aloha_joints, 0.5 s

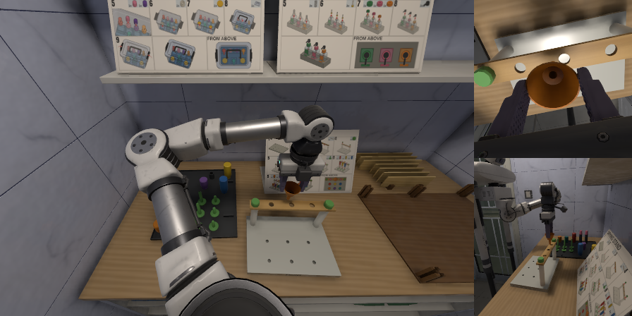R joints -36 103 74 122 70 96 92, 584 -176 240, 1 0 -100, -1 -100 0, 51. Torso joints 639. Base. Camera 255 -1 640, 76 -1 -65, -1 -100 0
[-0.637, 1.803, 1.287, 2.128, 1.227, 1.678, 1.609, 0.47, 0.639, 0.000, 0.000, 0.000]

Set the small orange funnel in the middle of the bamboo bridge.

[-0.592, 1.794, 1.317, 2.134, 1.246, 1.655, 1.591, 0.40, 0.639, 0.000, 0.000, 0.000]
